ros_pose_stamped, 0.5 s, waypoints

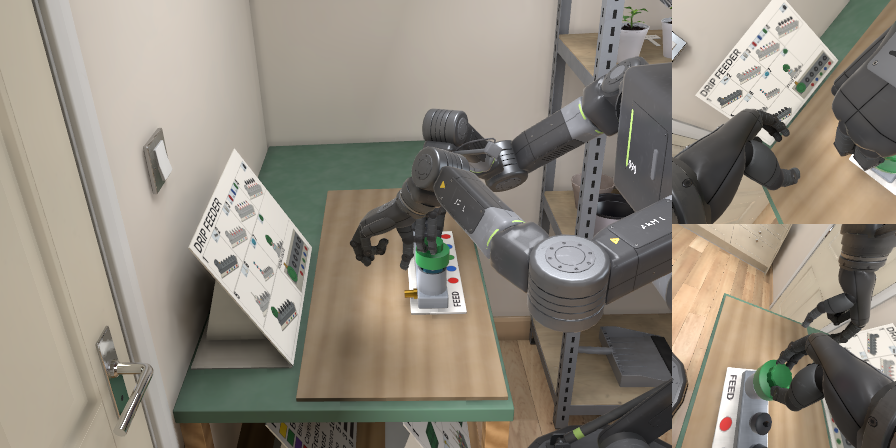R 435 -56 153, 0 0 -100, 46 89 0, 30, tips 15 23 124, 24 67 126, 6 68 125, -10 42 56, -22 41 51. L 530 39 177, 0 0 -100, -92 39 0, 52, tips 15 -13 125, 24 -81 126, 6 -80 125, -10 -40 66, -21 -39 60. Base. Camera 565 1095 843, 4 -87 -49, -100 -1 -7
right_pose: {position: {x: 0.4353, y: -0.0556, z: 0.1528}, orientation: {x: -0.239, y: -0.971, z: 0.000, w: 0.001}}
right_gripper: {position: 0.0297}
right_thumb: {thumb_x: 0.0149, thumb_y: 0.0231, thumb_z: 0.1242}
right_index: {index_x: 0.0241, index_y: 0.0674, index_z: 0.1256}
right_middle: {middle_x: 0.0060, middle_y: 0.0680, middle_z: 0.1246}
right_ring: {ring_x: -0.0103, ring_y: 0.0420, ring_z: 0.0561}
right_little: {little_x: -0.0218, little_y: 0.0414, little_z: 0.0508}
left_pose: {position: {x: 0.5297, y: 0.0392, z: 0.1770}, orientation: {x: 0.552, y: -0.834, z: 0.000, w: 0.003}}
left_gripper: {position: 0.0521}
left_thumb: {thumb_x: 0.0150, thumb_y: -0.0134, thumb_z: 0.1245}
left_index: {index_x: 0.0243, index_y: -0.0807, index_z: 0.1259}
left_middle: {middle_x: 0.0063, middle_y: -0.0803, middle_z: 0.1253}
left_ring: {ring_x: -0.0098, ring_y: -0.0402, ring_z: 0.0658}
left_little: {little_x: -0.0212, little_y: -0.0388, little_z: 0.0598}
base: {forward: 0.0000, left: 0.0000, turn_left: 0.000}

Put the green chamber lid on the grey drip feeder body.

right_pose: {position: {x: 0.4351, y: -0.0563, z: 0.1397}, orientation: {x: -0.241, y: -0.970, z: -0.002, w: -0.001}}
right_gripper: {position: 0.0151}
right_thumb: {thumb_x: 0.0173, thumb_y: 0.0507, thumb_z: 0.1151}
right_index: {index_x: 0.0220, index_y: 0.0516, index_z: 0.1202}
right_middle: {middle_x: 0.0057, middle_y: 0.0551, middle_z: 0.1196}
right_ring: {ring_x: -0.0105, ring_y: 0.0423, ring_z: 0.0560}
right_little: {little_x: -0.0214, little_y: 0.0414, little_z: 0.0507}
left_pose: {position: {x: 0.5298, y: 0.0397, z: 0.1769}, orientation: {x: 0.552, y: -0.834, z: 0.000, w: 0.003}}
left_gripper: {position: 0.0526}
left_thumb: {thumb_x: 0.0151, thumb_y: -0.0127, thumb_z: 0.1245}
left_index: {index_x: 0.0243, index_y: -0.0809, index_z: 0.1259}
left_middle: {middle_x: 0.0063, middle_y: -0.0807, middle_z: 0.1252}
left_ring: {ring_x: -0.0099, ring_y: -0.0402, ring_z: 0.0656}
left_little: {little_x: -0.0209, little_y: -0.0387, little_z: 0.0599}
base: {forward: 0.0000, left: 0.0002, turn_left: 0.001}
